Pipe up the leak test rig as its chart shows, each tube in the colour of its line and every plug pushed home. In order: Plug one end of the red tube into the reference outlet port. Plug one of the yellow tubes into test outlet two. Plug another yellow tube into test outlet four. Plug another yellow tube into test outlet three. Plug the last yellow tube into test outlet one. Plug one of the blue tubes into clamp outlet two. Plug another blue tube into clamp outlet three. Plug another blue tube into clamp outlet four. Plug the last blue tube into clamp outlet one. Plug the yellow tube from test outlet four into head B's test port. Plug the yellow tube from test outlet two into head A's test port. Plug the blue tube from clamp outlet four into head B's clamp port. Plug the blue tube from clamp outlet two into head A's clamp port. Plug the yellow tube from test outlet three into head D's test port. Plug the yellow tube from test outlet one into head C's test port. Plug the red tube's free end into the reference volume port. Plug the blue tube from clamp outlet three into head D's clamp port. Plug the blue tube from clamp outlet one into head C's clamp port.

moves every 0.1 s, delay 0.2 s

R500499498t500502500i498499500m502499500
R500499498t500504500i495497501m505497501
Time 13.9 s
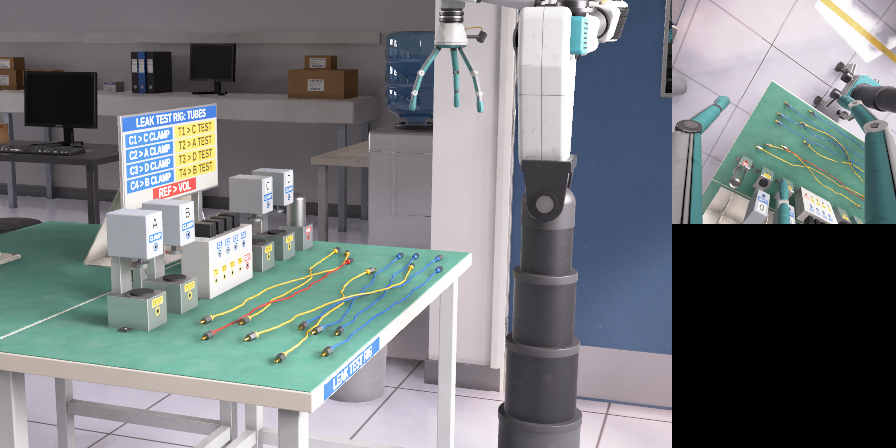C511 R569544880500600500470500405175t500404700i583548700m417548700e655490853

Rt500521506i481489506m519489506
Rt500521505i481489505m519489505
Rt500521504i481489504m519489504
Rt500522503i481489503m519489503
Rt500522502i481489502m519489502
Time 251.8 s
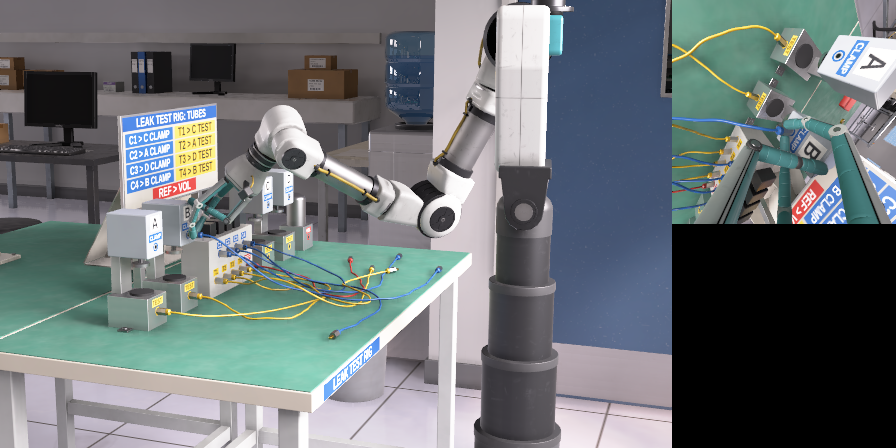C511 R427600754437574524430433526040t500553654i515500698m491507699e548589762

Ri500506502m495502502
Ri498506502m498500502
Ri496503501
hold
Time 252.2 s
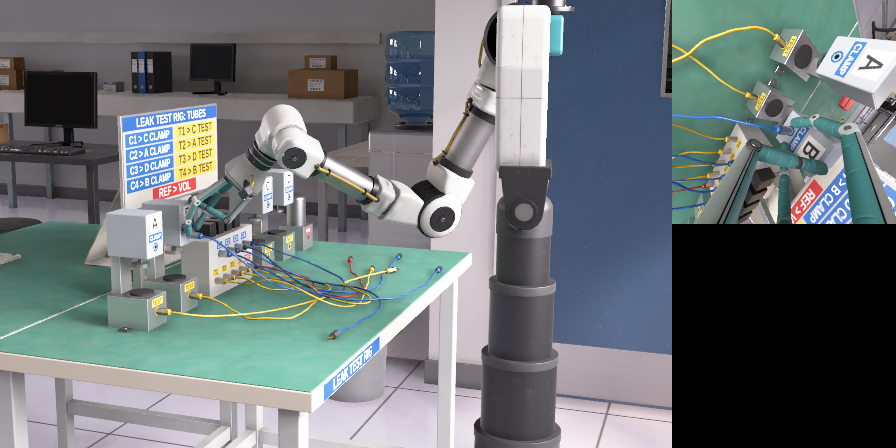C511 R427600754437574523430433526052t500553654i521507699m481512699e548589762

Ri499501500
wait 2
R504497498
R508495496
R512492495
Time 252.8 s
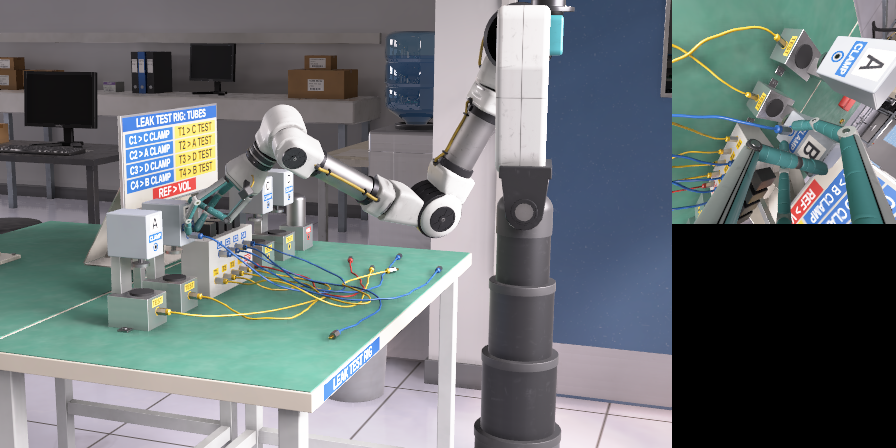C511 R427600754437574523430433526049t500553654i518509699m483510700e548589762

R513491494
R510493495
hold
hold
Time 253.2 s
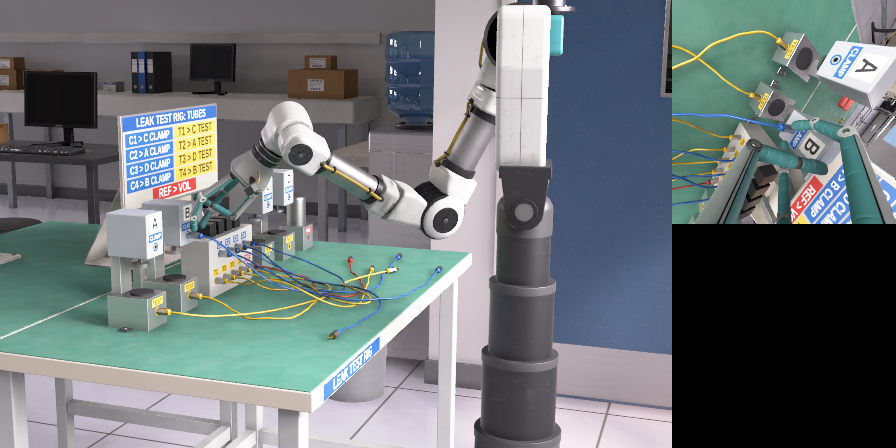C511 R430598753437574523431433526049t500553654i518509699m483510700e549590762

hold
hold
R500504499
R499509499
R499512499
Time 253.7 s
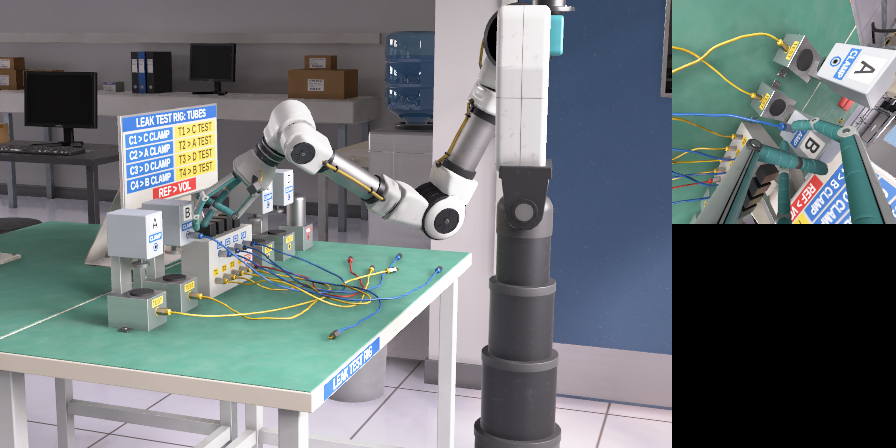C511 R431598752437574523430433526049t500553654i518509699m483510700e550590761

R499511499e503501505
hold
R500503499
hold
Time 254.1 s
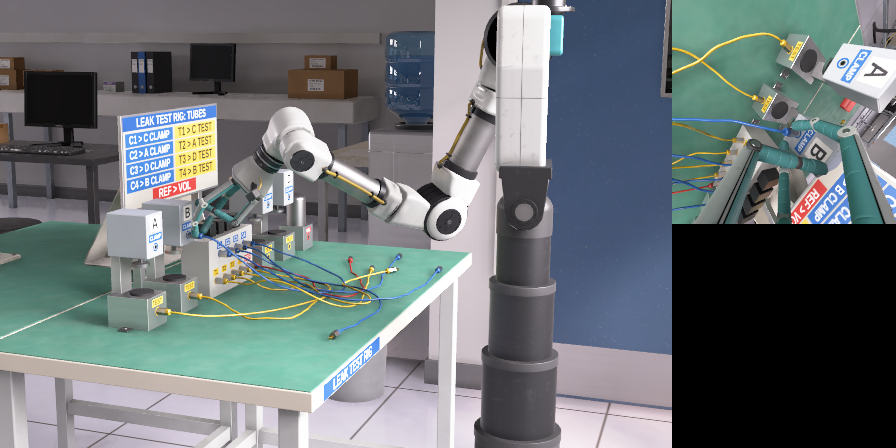C511 R430602753437574524430433526049t500553654i518509699m483510700e551590762

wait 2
Ri492496499m509495498
hold
Ri492496499m509495498
Ri491496498m508495498
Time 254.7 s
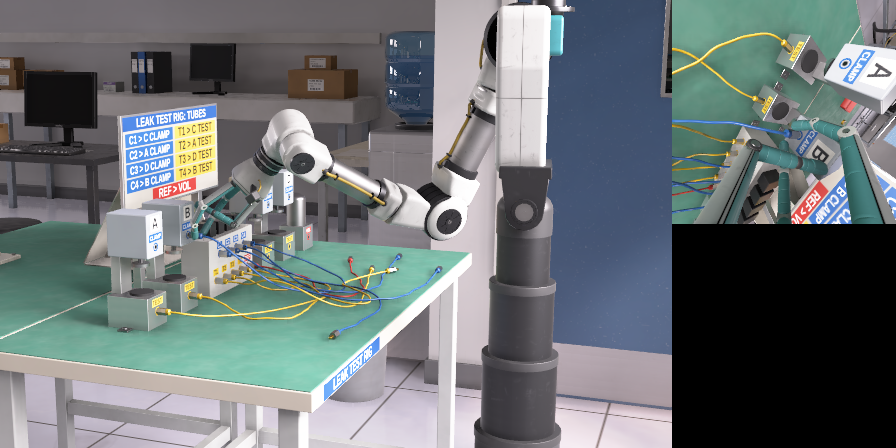C511 R430602753437574523430433526047t500553654i516509699m484509699e551591763

Ri491496498
Ri491497498
Ri492498498
Ri492499498
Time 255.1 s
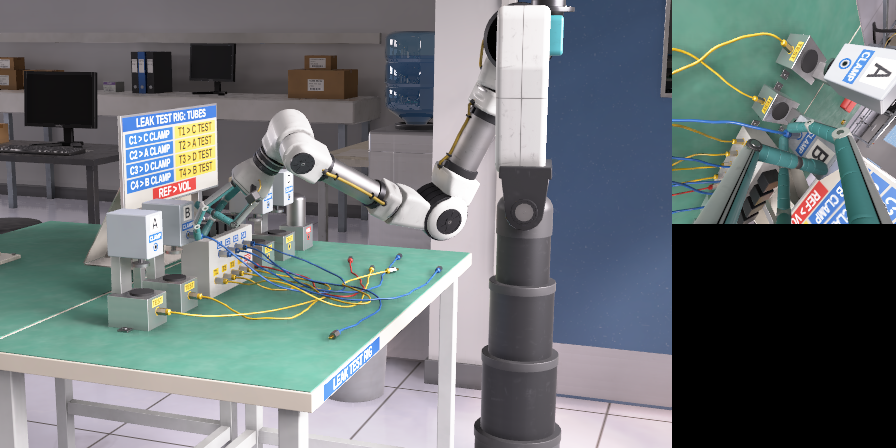C511 R430602753437574523430433526038t500553654i511505699m490505698e551591763

hold
hold
R501498499
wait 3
Ri484494495m514493496
Rm515493495
Rm517493493
Rm519494492
Rm519495492
Rm520497492
hold
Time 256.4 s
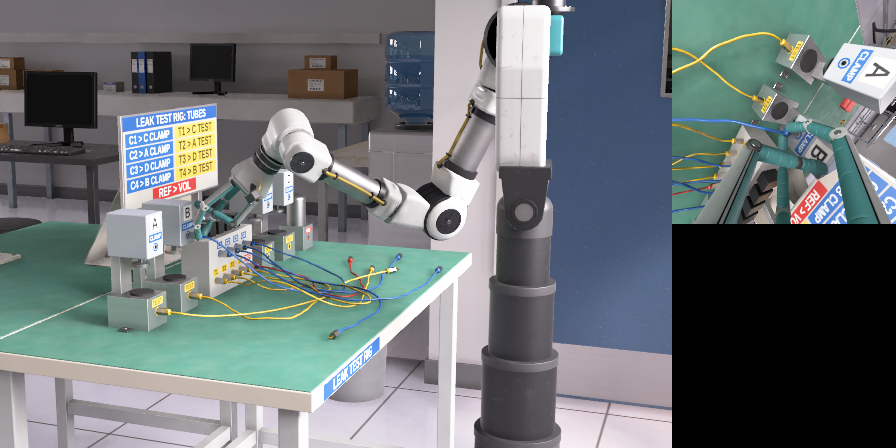C511 R430602753437574523431433526036t500553654i511503699m491503699e551590763

hold
hold
R500498498
R500497498
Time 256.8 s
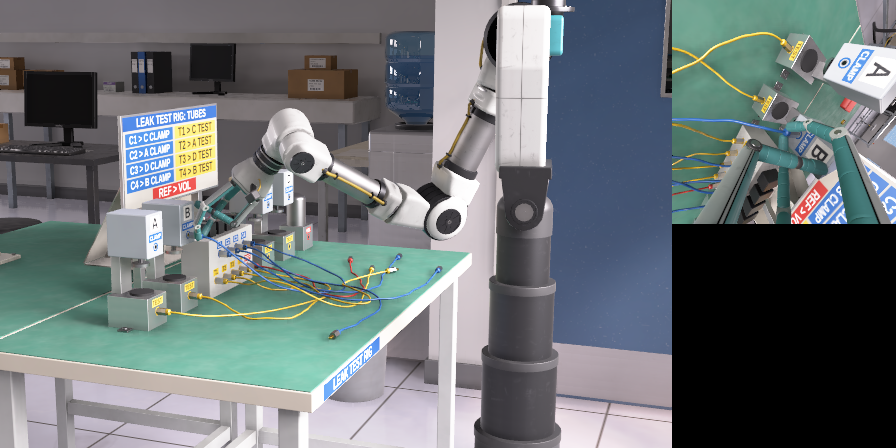C511 R430602753437574524430433526036t500553654i511503700m492504698e551590763

R498496499
R495496500
R494496501
R493497501
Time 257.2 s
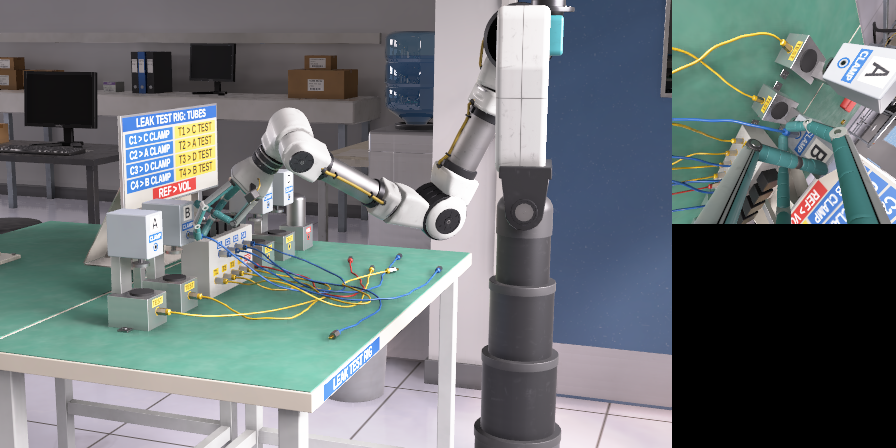C511 R430601753438574524430433526036t500553654i512502700m492503698e550590762

R494497501
hold
hold
hold
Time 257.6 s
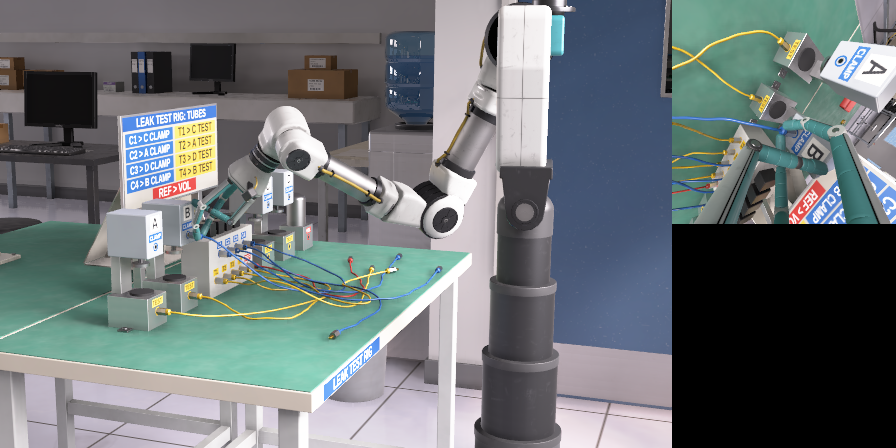C511 R429601753438575524430433526036t500553654i512497698m492498697e549590762

hold
R497498501
R495497502
R492496503
R490496503
R490497503
R491497503m512506500
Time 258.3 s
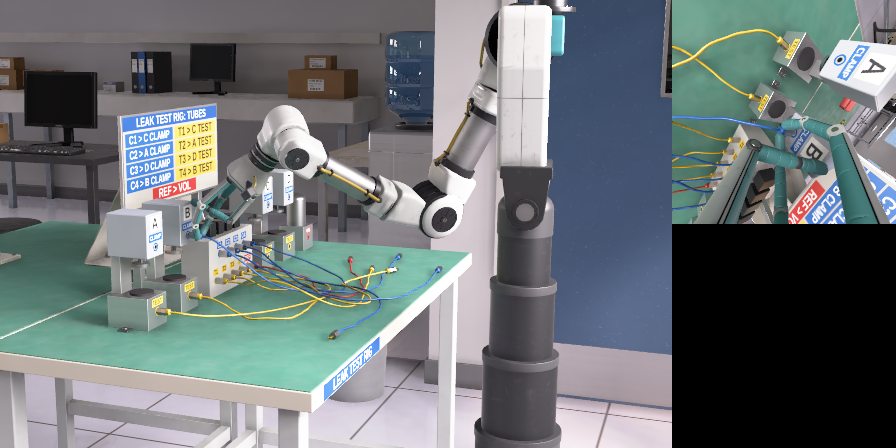C511 R428601753438575523430434526036t500553654i512495698m492497696e548589762

Rm516507500
Rm516507500
Rm520504496
Rm524502492
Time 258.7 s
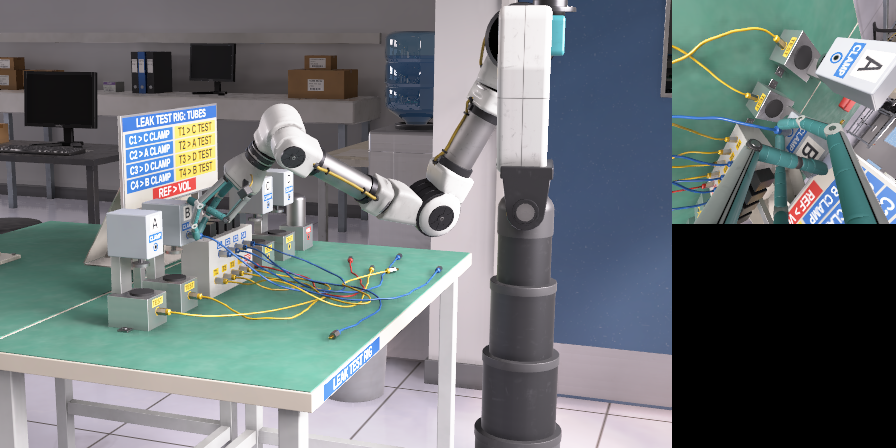C511 R426600754438575523430434526038t500553654i509489696m490500699e546589762

Rm524502492
R498499501
R501499499
R502499499
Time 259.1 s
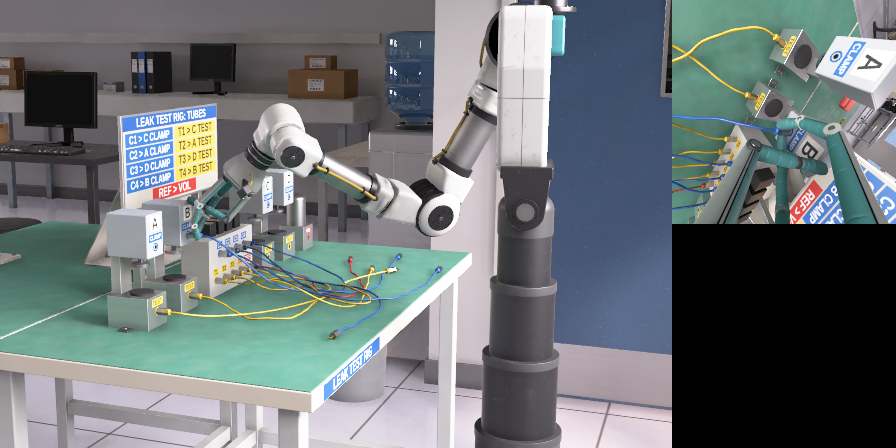C511 R426600754438575523430434526038t500553654i509489696m492501700e546588762

R501499499
hold
hold
Ri509505500m491505500
